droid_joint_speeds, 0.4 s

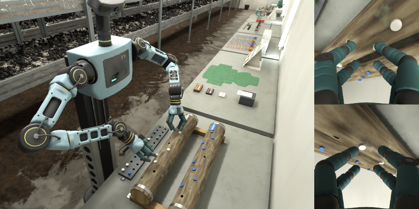R joints 23 69 -68 135 13 -45 -55, 391 -146 164, 56 35 -75, -68 71 -18, 31, tips 19 -20 131, 19 27 134, -19 20 131, -19 -20 131. L joints 40 54 -69 121 49 -60 -69, 420 107 160, 28 -35 -89, 70 71 -6, 29, tips 18 20 131, 19 -26 134, -19 -20 131, -19 20 131. Torso joints 890. Base. Camera 719 -733 898, -38 74 -55, 88 47 3

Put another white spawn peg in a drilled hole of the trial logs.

[-0.27, 0.06, -0.15, 0.03, -0.14, 0.03, 0.13, 0.78, 0.000, 0.000, 0.000, 0.000, -0.008, -0.003, 0.000, 0.000, 0.000, 0.000, 0.000, 0.000, -0.47, -0.05, -0.26, 0.28, -0.96, 0.01, 0.49, 0.78, 0.000, 0.000, 0.000, 0.000, 0.004, -0.003, 0.000, 0.000, 0.000, 0.000, 0.000, 0.000, 0.001, -0.001, 0.000, -0.001]
